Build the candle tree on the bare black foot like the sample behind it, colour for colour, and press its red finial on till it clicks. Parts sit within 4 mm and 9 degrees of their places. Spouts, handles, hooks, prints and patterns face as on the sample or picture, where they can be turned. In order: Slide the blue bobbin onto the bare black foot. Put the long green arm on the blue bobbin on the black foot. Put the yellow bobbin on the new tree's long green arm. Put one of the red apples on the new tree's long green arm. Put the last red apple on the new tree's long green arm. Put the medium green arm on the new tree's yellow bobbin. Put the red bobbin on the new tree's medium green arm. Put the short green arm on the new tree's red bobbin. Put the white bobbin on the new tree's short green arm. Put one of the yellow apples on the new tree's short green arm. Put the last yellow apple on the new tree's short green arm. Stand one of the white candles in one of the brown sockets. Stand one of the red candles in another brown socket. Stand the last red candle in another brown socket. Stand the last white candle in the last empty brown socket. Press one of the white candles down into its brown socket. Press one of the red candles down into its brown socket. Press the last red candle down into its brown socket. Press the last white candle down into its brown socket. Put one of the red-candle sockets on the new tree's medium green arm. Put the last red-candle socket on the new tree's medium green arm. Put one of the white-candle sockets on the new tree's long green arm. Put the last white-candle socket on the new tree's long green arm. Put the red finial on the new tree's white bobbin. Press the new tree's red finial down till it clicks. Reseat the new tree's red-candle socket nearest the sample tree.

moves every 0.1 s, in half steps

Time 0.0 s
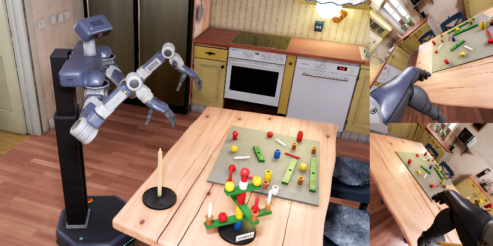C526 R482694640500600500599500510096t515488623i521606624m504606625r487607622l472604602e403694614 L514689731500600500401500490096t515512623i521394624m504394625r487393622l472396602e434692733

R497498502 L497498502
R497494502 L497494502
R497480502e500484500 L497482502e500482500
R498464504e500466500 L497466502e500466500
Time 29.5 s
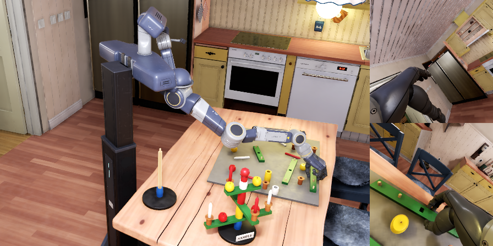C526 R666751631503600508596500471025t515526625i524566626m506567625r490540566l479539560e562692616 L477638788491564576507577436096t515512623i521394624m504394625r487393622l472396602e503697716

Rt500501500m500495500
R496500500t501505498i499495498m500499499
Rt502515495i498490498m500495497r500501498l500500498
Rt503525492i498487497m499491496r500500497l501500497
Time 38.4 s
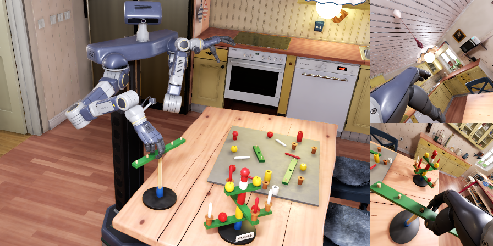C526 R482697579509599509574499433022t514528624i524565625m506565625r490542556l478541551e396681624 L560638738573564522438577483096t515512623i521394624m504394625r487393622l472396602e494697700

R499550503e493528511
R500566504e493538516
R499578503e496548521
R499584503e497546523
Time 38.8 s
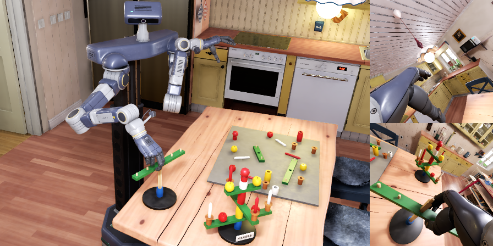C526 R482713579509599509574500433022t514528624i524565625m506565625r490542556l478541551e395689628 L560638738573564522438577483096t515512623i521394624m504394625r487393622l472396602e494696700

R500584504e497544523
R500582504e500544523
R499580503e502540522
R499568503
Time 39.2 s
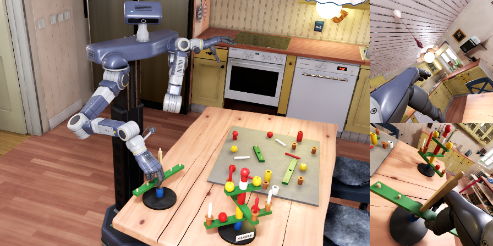C526 R482732579509599509574500433022t514528624i524565625m506565625r490542556l478541551e395699633 L560638738573564522438577483096t515512623i521394624m504394625r487393622l472396602e494696700

R499552503
R499536503
R500524504
R499512503
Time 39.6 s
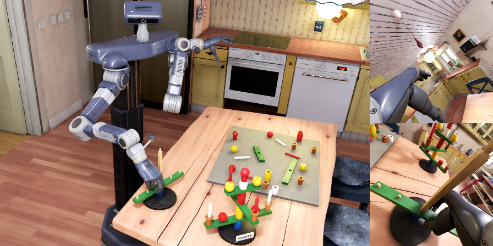C526 R482739579509599509574499433022t514528624i524565625m506565625r490542556l478541551e395703636 L560638738573564522438577482096t515512623i521394624m504394625r487393622l472396602e494696700

R499502503
hold
hold
Rt502518495i499490497m500491497
Rt501506499i500496499m500497499
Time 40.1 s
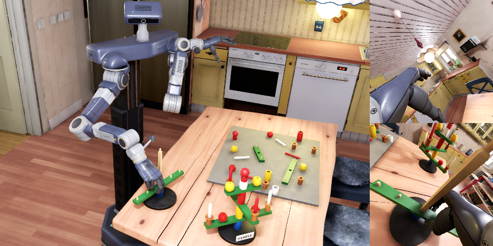C526 R482739579509599509574499433023t514527624i524565625m506565625r490542556l478541551e395703636 L560638738573564522438577482096t515512623i521394624m504394625r487393622l472396602e494697700

Rt500499500i500501500m500501500
Rt500498500i500502500m500502500
Rt500497500i500503500m500503500
hold
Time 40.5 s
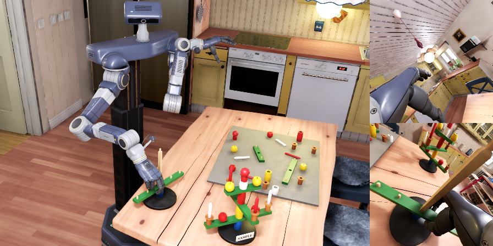C526 R482740579509599509574500433029t514524624i524568626m506568625r490542556l478541551e395704636 L560638738573564522438577483096t515512623i521394624m504394625r487393622l472396602e494697700

hold
Ri500502500r500500503l500499504
Rt501500500r500499504l500499503
Rr500498507l501498505
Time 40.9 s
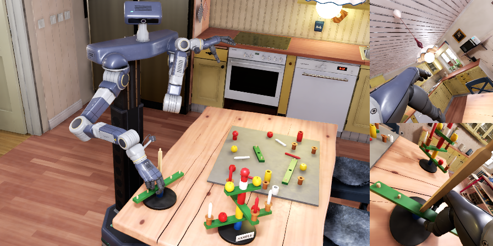C526 R482740579509599509574499433031t515523624i524570626m506569625r490542559l478540554e395704636 L560638738573564522438577482096t515512623i521394624m504394625r487393622l472396602e494697700

Rm500501500r500500504l500500503
Rr500500504l500500503
R499494503t500496500i500504500m500505500l500500503
R498476501t500494500i500506500m500507500r500500502l501500502
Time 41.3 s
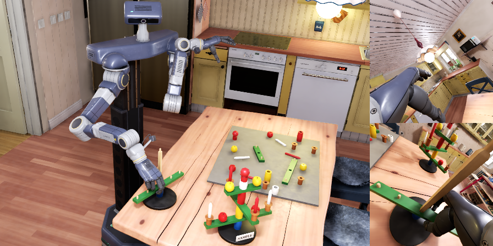C526 R482739579509599509574500433035t515522624i524572626m506572625r490541564l478540558e395703636 L560638738573564522438577482096t515512623i521394624m504394625r487393622l472396602e494697700

R497454499r500500502
R496436498r500499501l501500501e496466479
R496424498r500499501e496458474
R500408496l500499501e501452471
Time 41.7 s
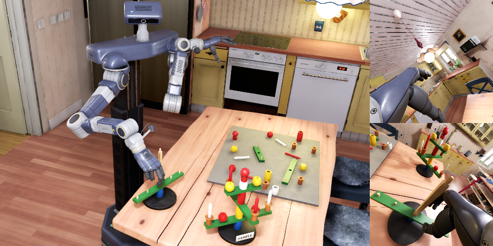C526 R481724578509599509574499433043t515518624i524576626m506576625r490540566l479540559e394697632 L560638738573564522438577482096t515512623i521394624m504394625r487393622l472396602e494697700

R503396493502502499500e508444467
R507390489e516440465
R514392484502504499500e523438465
R521396480502506496500e533436466
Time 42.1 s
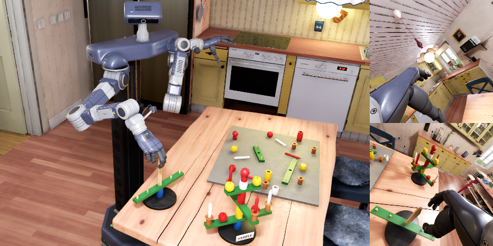C526 R484700574510599510572499431044t515518624i524576626m506577625r490540566l478539560e397684625 L560638738573564522438577483096t515512623i521394624m504394625r487393622l472396602e494697700

R528398476504506495500e541434468
R537402473504508495500e551430469
R547408469506510494500e559430474
R558418469508514493500
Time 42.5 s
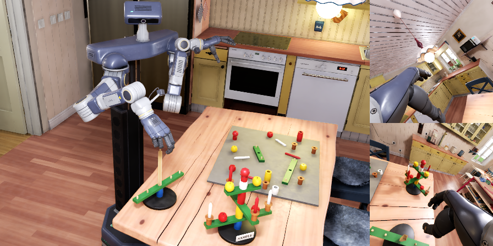C526 R493680567516598514567500426044t515518624i524576626m506577625r490540566l478539560e408668618 L560638738574564522438577483096t515512623i521394624m504394625r487393622l472396602e494697700

R570428469506516491500
R583444475507518489500
R594460485508520486500
R599480501510522485500
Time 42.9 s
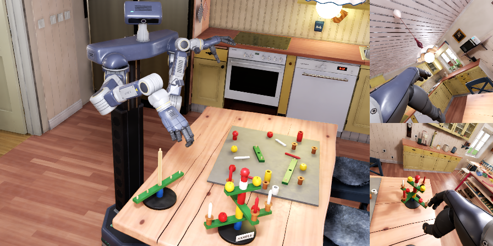C526 R513669562526595518556500417044t515518624i524576626m506577625r490540566l478539560e426658616 L560638738573564522438577483096t515512623i521394624m504394625r487393622l472396602e494697700

R599498517510524485500
R595516533507524484500e547508504
R589532546507522484500e531522505
R579542557505518485500e526532505 Le501500502
